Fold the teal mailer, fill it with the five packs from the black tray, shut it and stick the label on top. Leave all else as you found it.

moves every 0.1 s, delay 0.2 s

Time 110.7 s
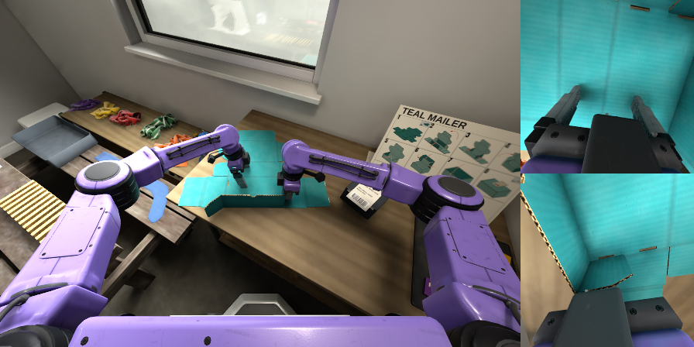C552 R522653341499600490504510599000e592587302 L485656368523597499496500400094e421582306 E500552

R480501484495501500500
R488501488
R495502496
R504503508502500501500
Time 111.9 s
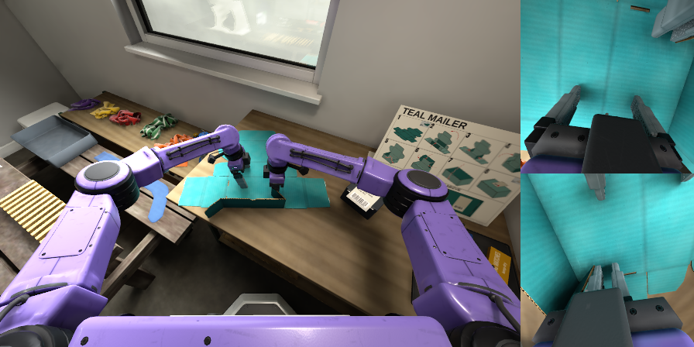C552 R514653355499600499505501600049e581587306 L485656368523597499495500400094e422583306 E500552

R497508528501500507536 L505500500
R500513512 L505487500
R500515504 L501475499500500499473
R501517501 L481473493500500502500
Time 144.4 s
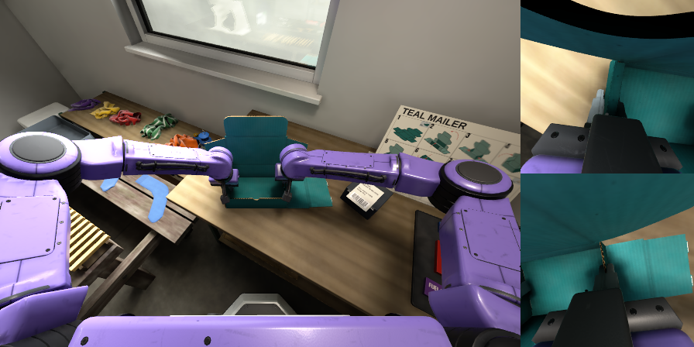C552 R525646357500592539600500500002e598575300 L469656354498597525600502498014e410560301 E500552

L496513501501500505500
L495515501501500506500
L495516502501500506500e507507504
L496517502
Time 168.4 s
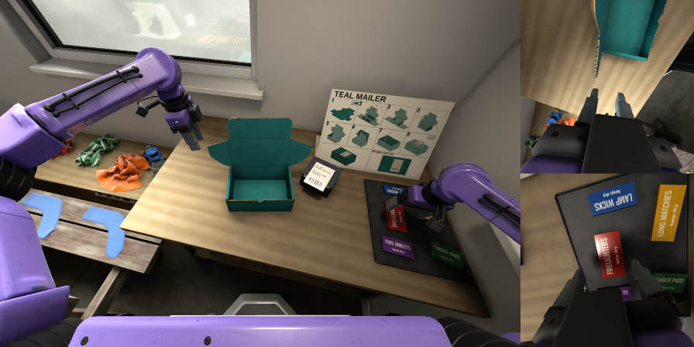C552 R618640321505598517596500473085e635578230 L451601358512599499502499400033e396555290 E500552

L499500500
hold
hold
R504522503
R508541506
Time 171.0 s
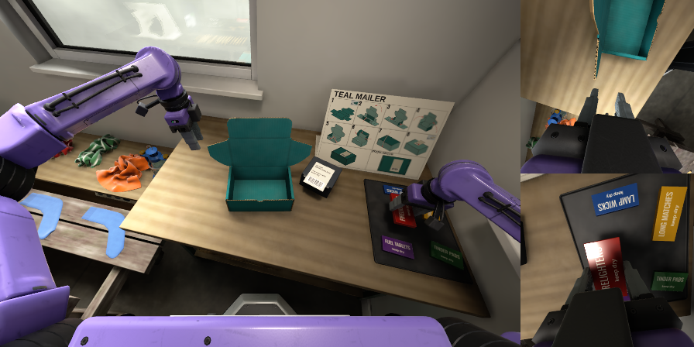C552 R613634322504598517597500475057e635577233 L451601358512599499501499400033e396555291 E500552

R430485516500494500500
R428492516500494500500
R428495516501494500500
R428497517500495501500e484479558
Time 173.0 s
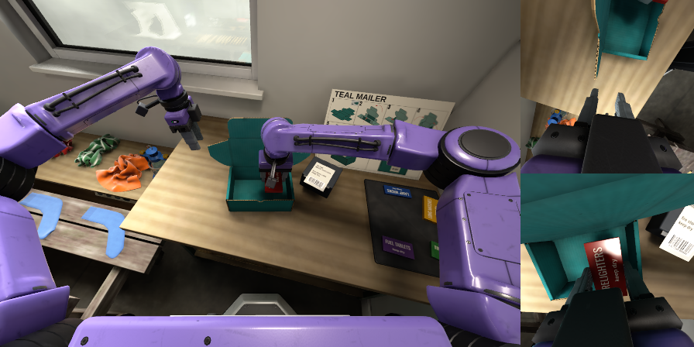C552 R511629346500599517600500500057e586559303 L451601358512599499501499400033e396555290 E500552

hold
hold
R500522502
R500545504e496524505
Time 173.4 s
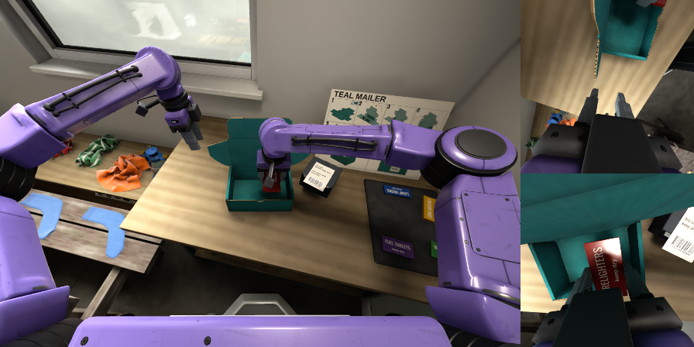C552 R510629346499598517600501501057e586559303 L451601358512599499501499400033e396555291 E500552

R500565505e492533507
R500568505e490537507
R500555504e491530505
R500539502e494522503
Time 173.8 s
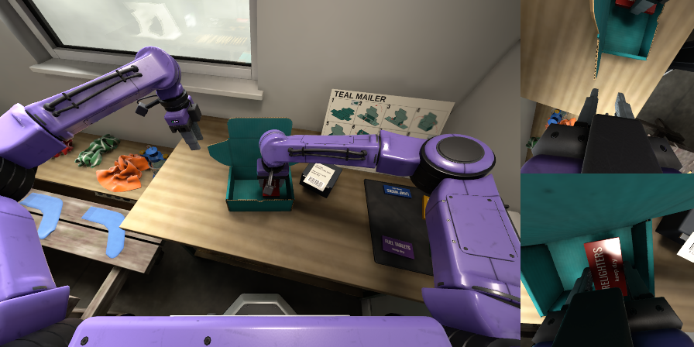C552 R510642347500599517600500500057e584564305 L451601358512599499501499400033e396555291 E500552

R500521501e498511501
Re499506500
hold
hold
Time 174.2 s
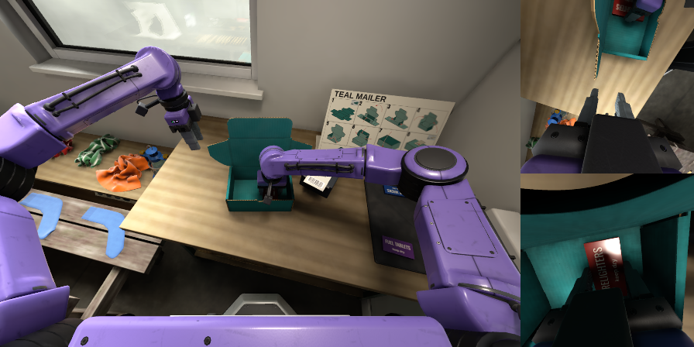C552 R510655348499598517600501501057e582573306 L451601358512599499501499400033e396555291 E500552

hold
R500500500500500500514
R500500500500500500509
hold
hold
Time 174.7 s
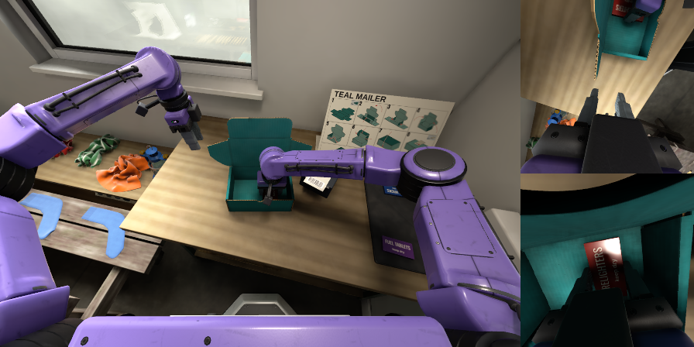C552 R510656348499598517600501501066e582573306 L451601358512599499501499400033e396555291 E500552

R500498500
R500492499
R500483498
R500464496e505481498
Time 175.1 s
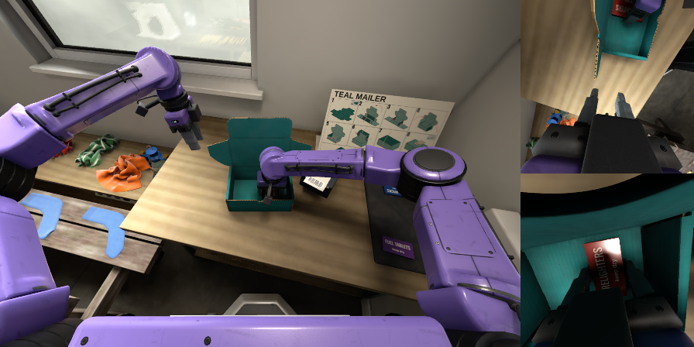C552 R510655348499598517600501501066e582573306 L451601358512599499501499400033e396555291 E500552

R501447495e508473496
R502434493e512467493
R507432492e515464490
R525447489500502499500e527471485
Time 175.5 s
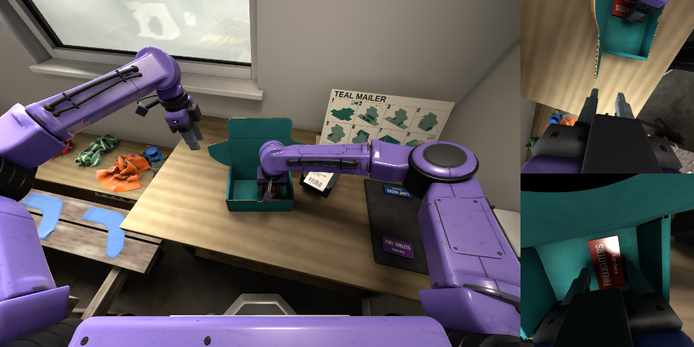C552 R510644347499598518600501501066e585565304 L451601358512599499501499400033e396555290 E500552

R546467487500504499500e541481478
R564486485499507499500e554492471
R572495485499508500497e558499465
R575499485499508500500e556502461
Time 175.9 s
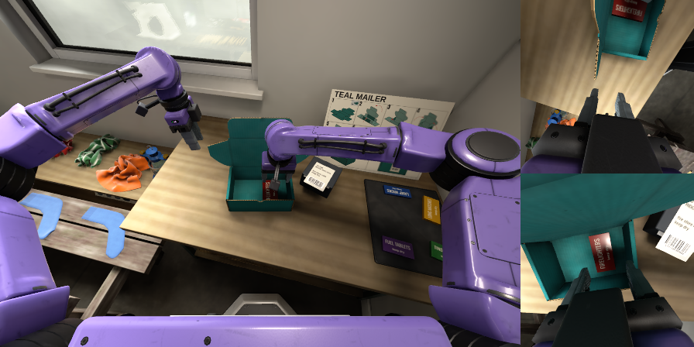C552 R519628344500598518600500498066e596558299 L451601358513599499501499400033e396555291 E500552

R574500486499507500485e555506456
R574501488499507499500e550508454
R575500490499507499485e546511451
R576501492499508499500e541514450
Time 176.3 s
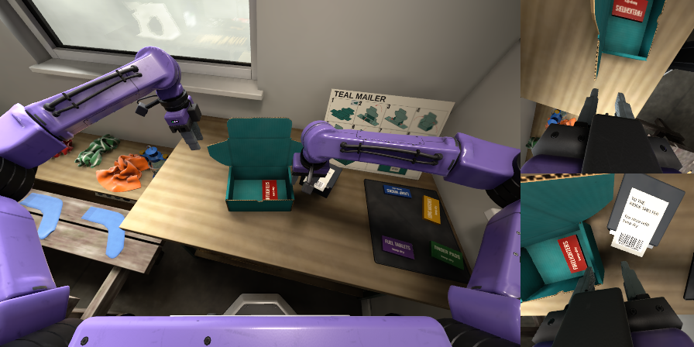C552 R538627340501598518600501491048e610558289 L451601358512599499501499400033e396555291 E500552

R576501492499508499485
R576501493500508499500
R576501493500508499489
R576501493500508499500
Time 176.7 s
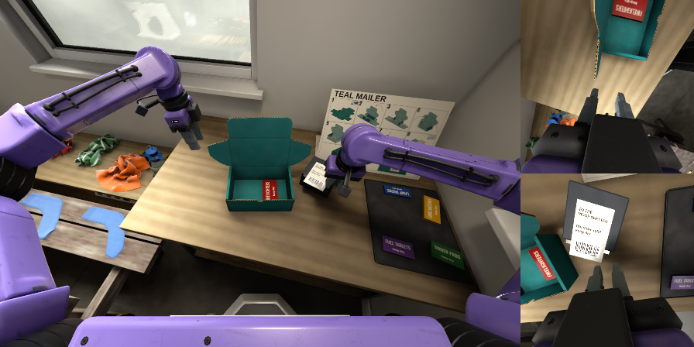C552 R565627337502598517598501482018e626563269 L451601358512599499501499400033e396555291 E500552

R576501493500508500495
R576502493499507500500
R576502493499507500500
R575503493499507499500
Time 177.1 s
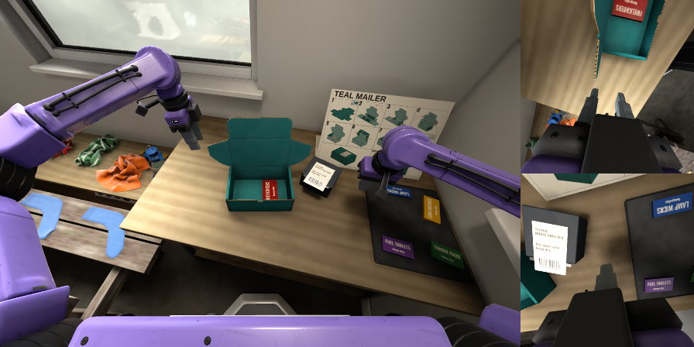C552 R589627335504598517597501474000e633568254 L451601358512599499501499400033e396555291 E500552

R575504493500508499500
R575505493500508499500
R575506493500508499500
R574510493500508499500
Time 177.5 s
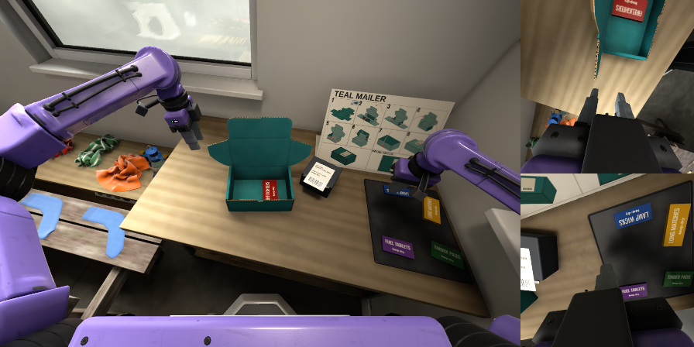C552 R613628333505598517594501466000e635573243 L451601358512599499501499400033e396555291 E500552

R571517493500508499500
R565526494500507500500
R556531495500506500500
R540528496500505499500
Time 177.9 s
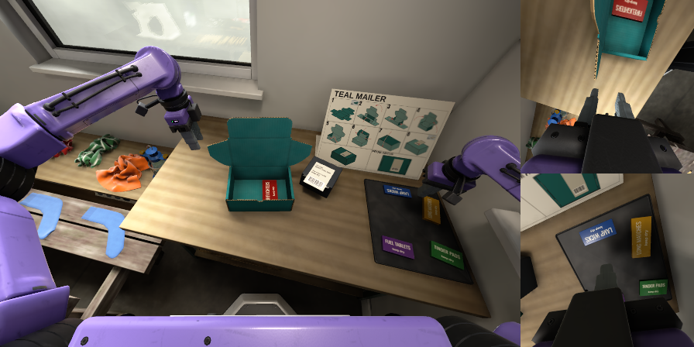C552 R636632331507598516591501458000e635575238 L451601358512599499501499400033e396555291 E500552

R525518498
R511509499
hold
hold
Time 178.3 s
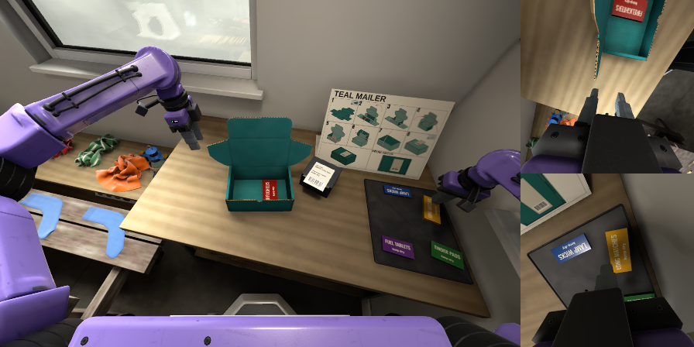C552 R648639330507599515589500454000e635575239 L451601358512599499501499400033e396555290 E500552

hold
hold
R504502500496501494500
R507504499492502488500
R510505499488502482500
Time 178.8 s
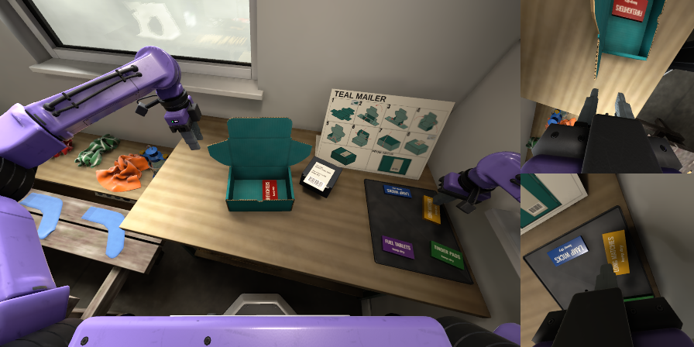C552 R649640330508598515589500454000e635575239 L451601358512599499501499400033e396555291 E500552

R511505499487502480500
R512504499487502479500 L500500500
R512504499487502479500
R511503498487502479500
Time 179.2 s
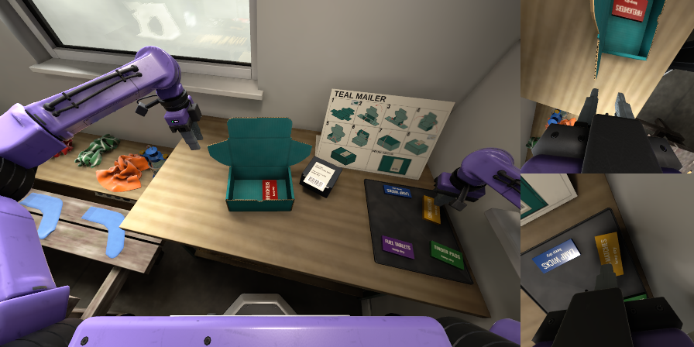C552 R652642330526596503586478453000e635573246 L451601358512599499501499400033e396555291 E500552

R511503498487502479500e494497530
R511503498487502480500e493499530
R511503498487502480500
R512506497488502481500
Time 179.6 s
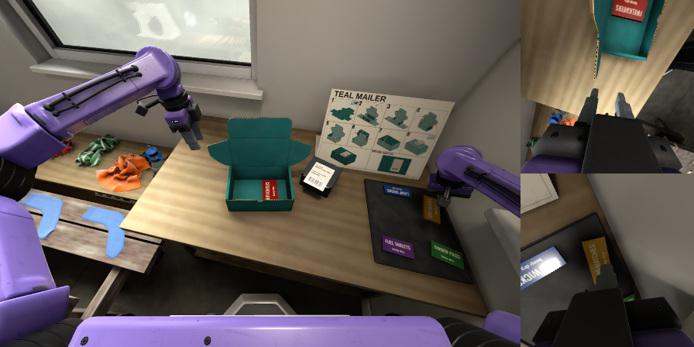C552 R656643329547587489577453456000e633571256 L451601358512599499501499400033e396555291 E500552

R515510496489501483500
R519519492493501488500
R521526490
R518526491
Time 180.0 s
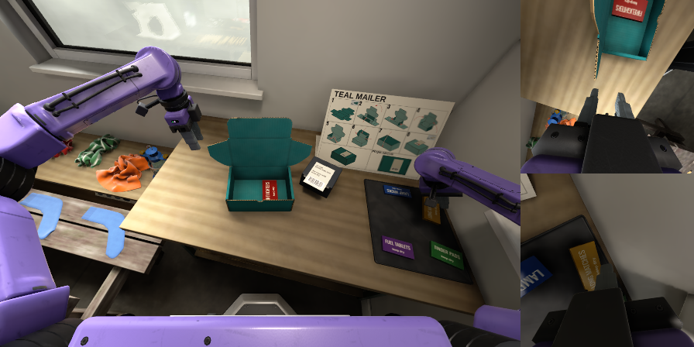C552 R660645328564574477564433462000e629572264 L451601358512599499501499400033e396555291 E500552

R511521494
R504512498
R499506500
R493501504
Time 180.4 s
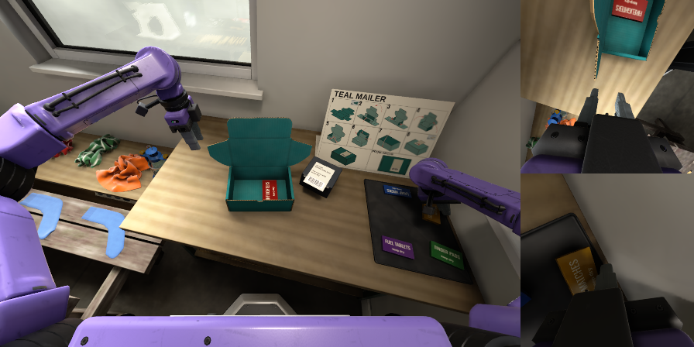C552 R666653326566571476561430463000e629574266 L451601358512599499501499400033e396555291 E500552

R487500507
R481500510
R480499510
R486493507
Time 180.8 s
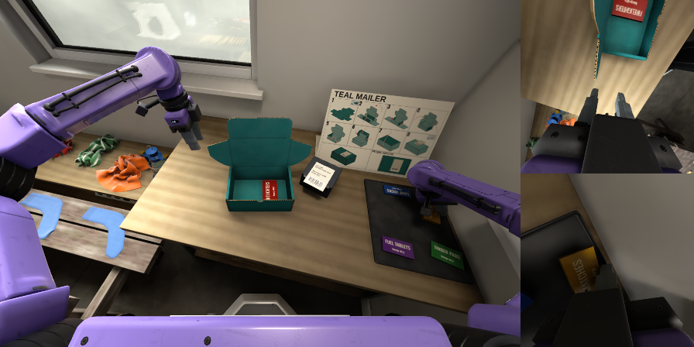C552 R664654327566571476562430463000e628573268 L451601358512599499501499400033e396555291 E500552

R494486503500500501514
R498484500503499505510
R497486499507499511517
R494489500510498516500
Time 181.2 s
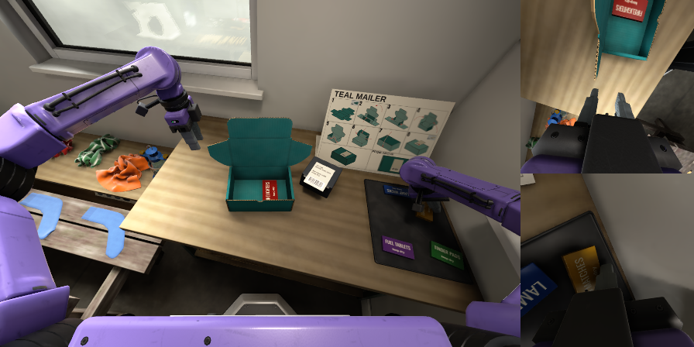C552 R659651329566571476562431463014e628572268 L451601358512599499501499400033e396555290 E500552

R491490501512498519510
R489490501512498520500
R489490501513498520510
R489489501513498520500
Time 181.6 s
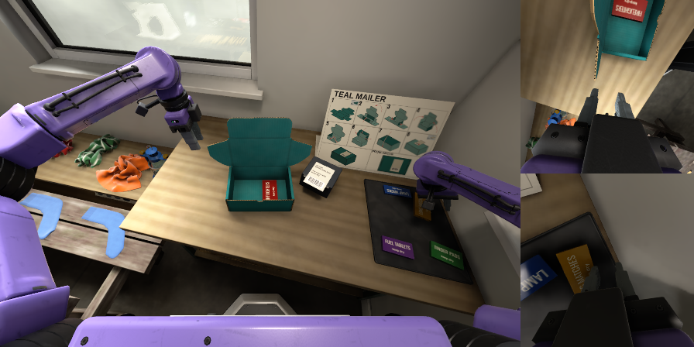C552 R657648329553583485573446458030e632571258 L451601358512599499501499400033e396555291 E500552

R489490501513498520511
R489489502513498520500
R489489502513498520510
R489489502512498519500
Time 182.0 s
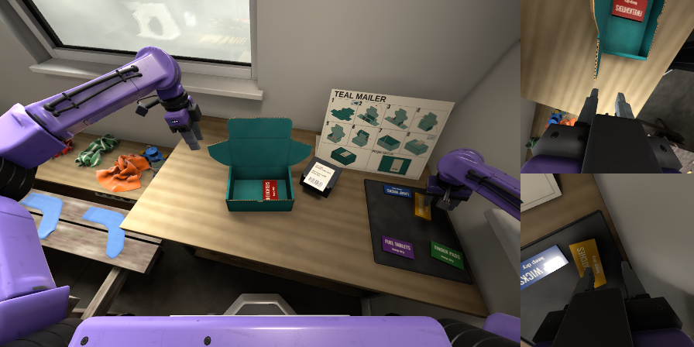C552 R654645329534594499583470454051e634573247 L451601358512599499501499400033e396555291 E500552

R490490501511498518500
R492492501508499513500
R495495500505499509500
hold
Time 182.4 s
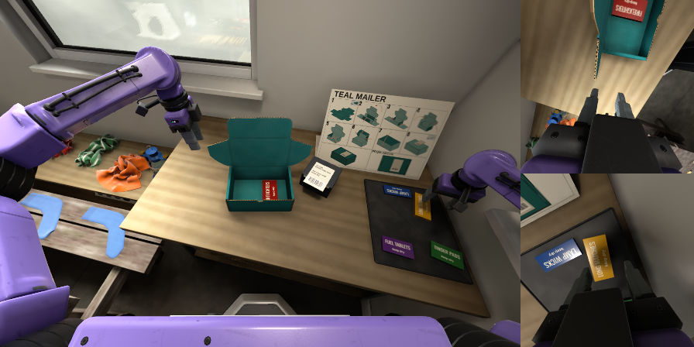C552 R650641330513598512588494454061e635575240 L451601358512599499501499400033e396555291 E500552

R499499500
hold
hold
R499521505500499500500
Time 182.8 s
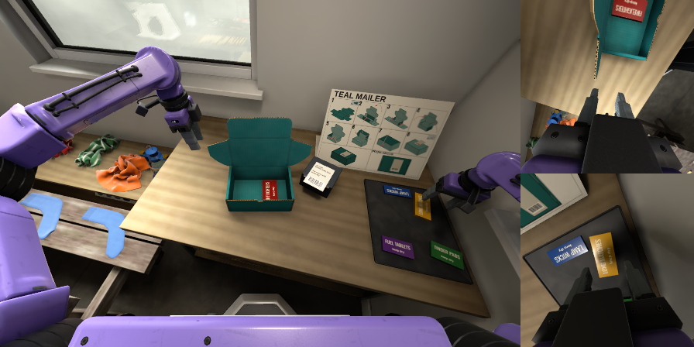C552 R649640330508599515589500454061e635575239 L451601358512599499501499400033e396555291 E500552

R498541510
R499549511500498500500
R501539509
R501522505
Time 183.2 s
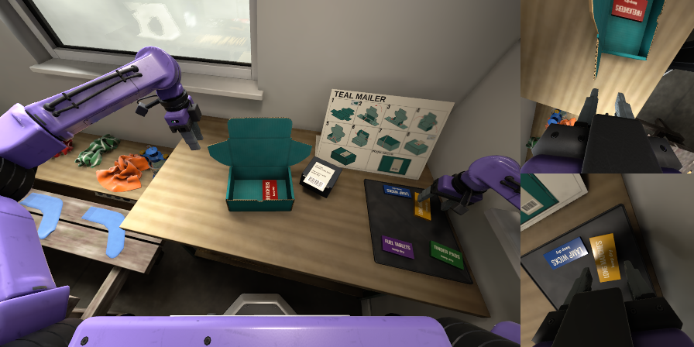C552 R649650332507599515589500455061e635574244 L451601358512599499501499400033e396555291 E500552

R501510501
hold
hold
hold
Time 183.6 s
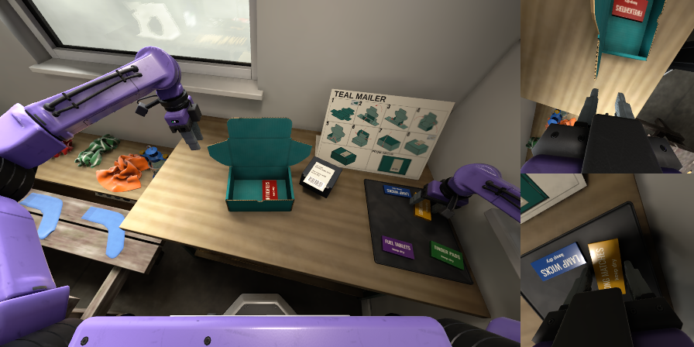C552 R649655334507599515590500456061e635574246 L451601358512599499501499400033e396555291 E500552

R500500500500500500482
hold
hold
hold
hold
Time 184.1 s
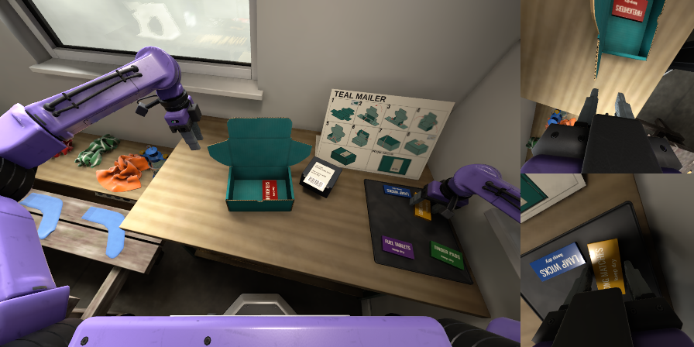C552 R649655333507599516590500456061e635574246 L451601358512599499501499400033e396555291 E500552

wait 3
R500499500500500500494
R499496500
R499490499
R496472495
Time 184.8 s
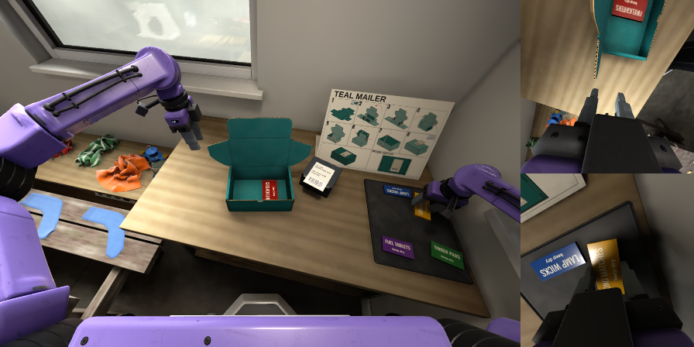C552 R649655333507599515590500456049e635574246 L451601358512599499501499400033e396555291 E500552

R492454493
R480443493500499500500
R467442496500497500500
R452452500500495500500
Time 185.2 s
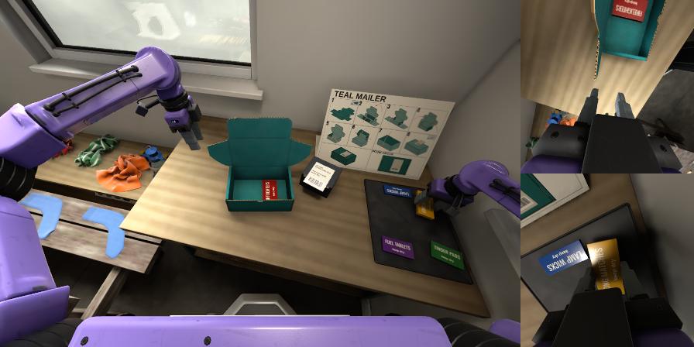C552 R648646332507598516590501456049e635575240 L451601358512599499501499400033e396555290 E500552

R441463503499494500500
R433476505499494500500
R429485506499493500500
R427491506500493500500
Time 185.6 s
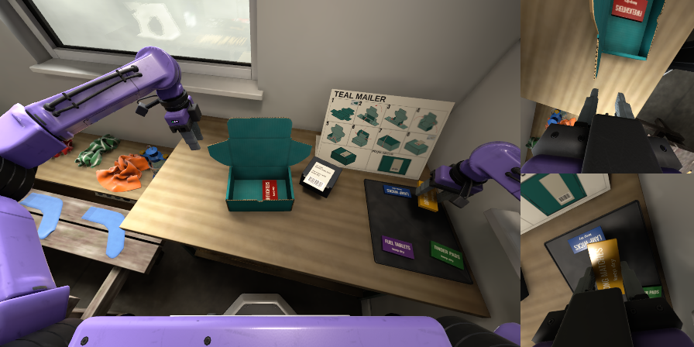C552 R633631332507598517592500460049e635575240 L451601358512599499501499400033e396555291 E500552

R426494505500493500500
R426496505500494501500
R426497505500494501500e495488533
R426498505500494501500e492487536
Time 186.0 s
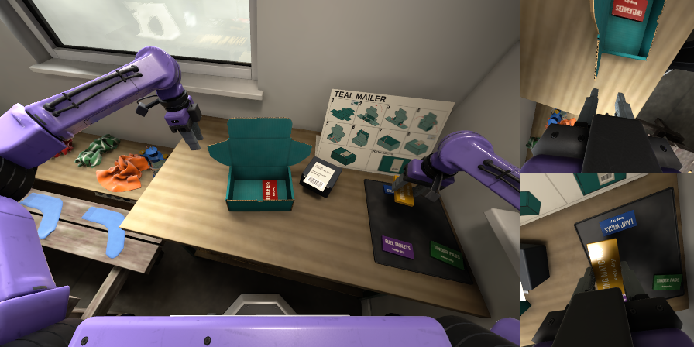C552 R611628334506598517594500467049e635571247 L451601358512599499501499400033e396555291 E500552

R426499505500494501500e489487540
R426499505500493500500e486486543
R427499505500494500500e481485547
R427499506500493500500e477486549
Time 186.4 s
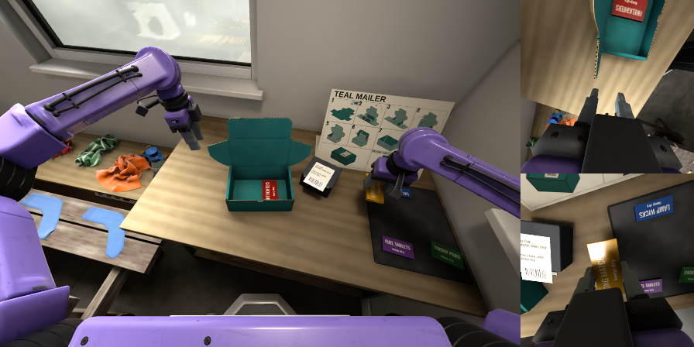C552 R587627335505598517596500473049e631567259 L451601358512599499501499400033e396555291 E500552

R427499506500494501500
R427500506500494501500
R427500506500494501500
R427500506500494501500e458488548
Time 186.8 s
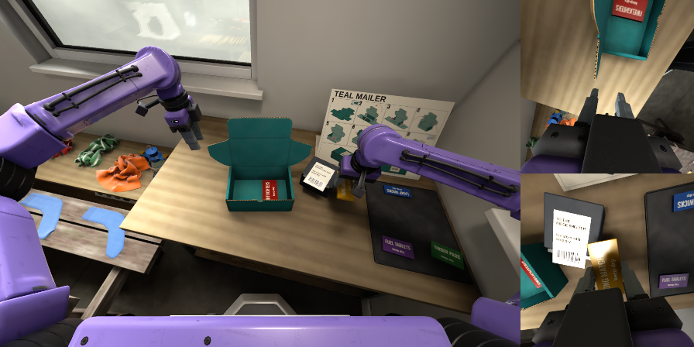C552 R564627337504598517598499479049e623562275 L451601358512599499501499400033e396555291 E500552

R427500507500493501500e454491546
R427501508500493501500e451494543
R427502508501494501500e447495540
R427502509501494500500e443497537
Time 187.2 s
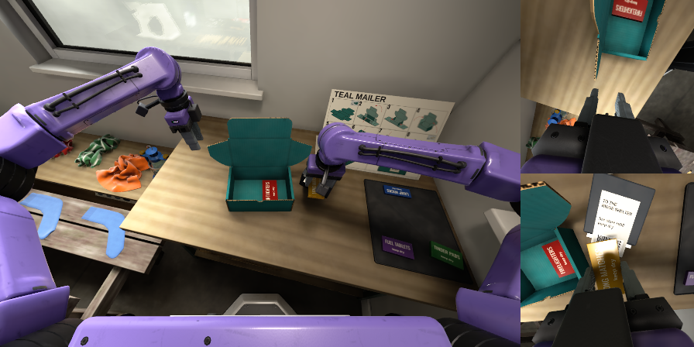C552 R541627339503599517599500486049e609558290 L451601358512599499501499400033e396555291 E500552

R427502509501494500500e441500533
R427502510501494500500e438502529
R428502510501494501500e437503524
R431502510501494501500e438505519
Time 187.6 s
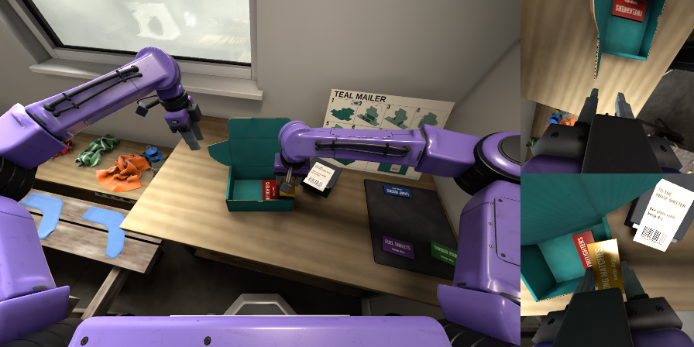C552 R517628342502599517600499493049e590558302 L451601358512599499501499400033e396555291 E500552

R437502509501494501500e442506514
R452501507e458506508
R470500505500497501500
R486500503
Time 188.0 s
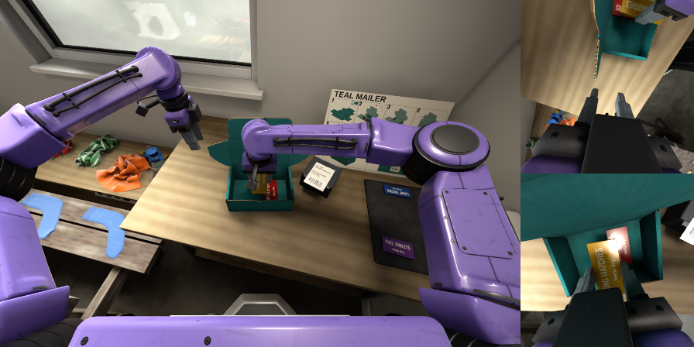C552 R496629344501599517600499499049e571559307 L451601358512599499501499400033e396555291 E500552

R496499502
hold
hold
hold
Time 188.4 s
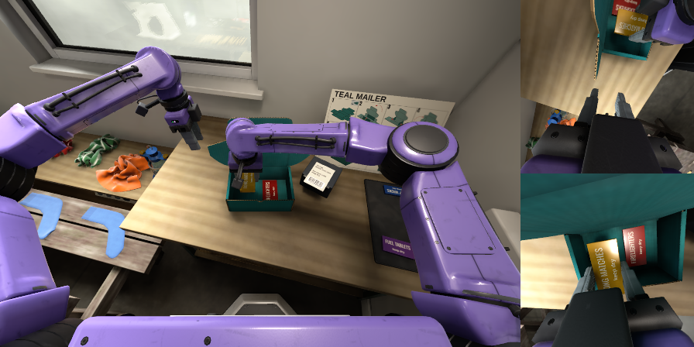C552 R490629345500599517600500501049e568560307 L451601358512599499501499400033e396555291 E500552

R500522503
R500545505e494525504
R500565506e491537505
R500568507e490539504
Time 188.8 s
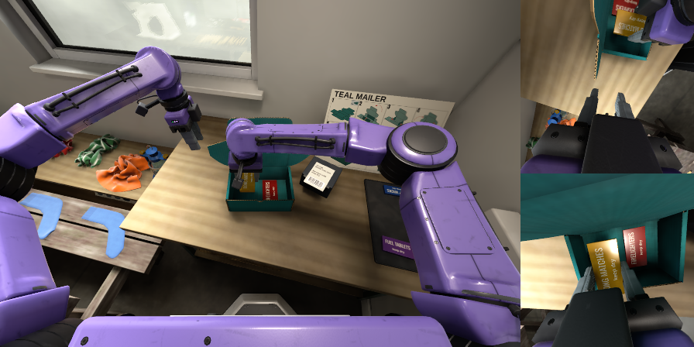C552 R490634346500599517600500501049e567562308 L451601358512599499501499400033e396555291 E500552

R500556505e493531501
R500540503e495521500
R500521502e497512500
hold
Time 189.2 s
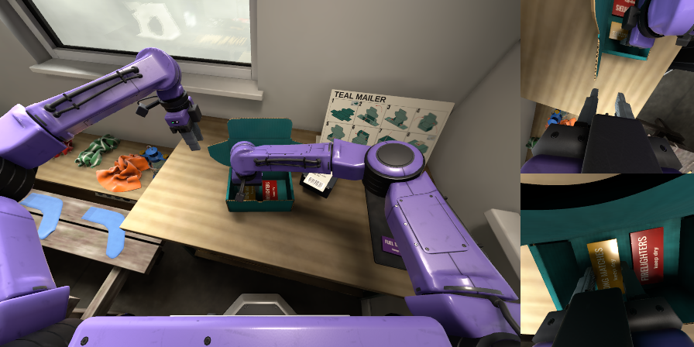C552 R490653348500599517600500501049e564573308 L451601358512599499501499400033e396555290 E500552

hold
hold
hold
R500500499500500500514
R500500499501500500510
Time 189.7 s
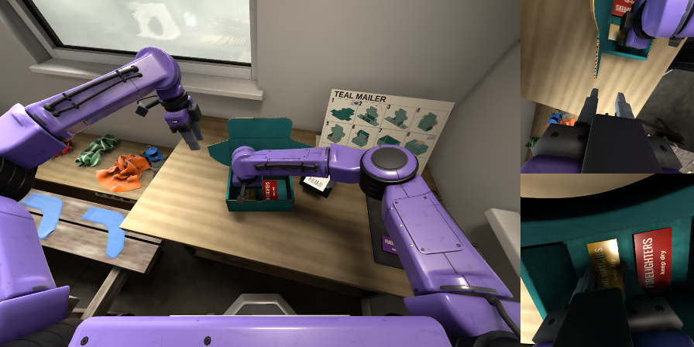C552 R490655348500599517600500501049e564574308 L451601358512599499501499400033e396555291 E500552

hold
hold
R500496500
R500489499
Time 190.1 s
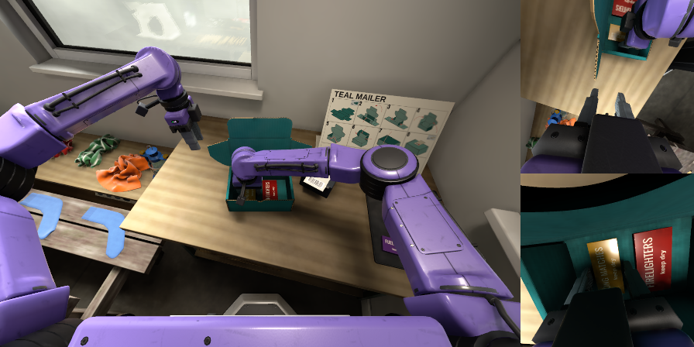C552 R490655348500598518600500501059e564574308 L451601358512599499501499400033e396555291 E500552

R500475498
R500457496e508477499
R501442494e510470498
R501433493e511465496
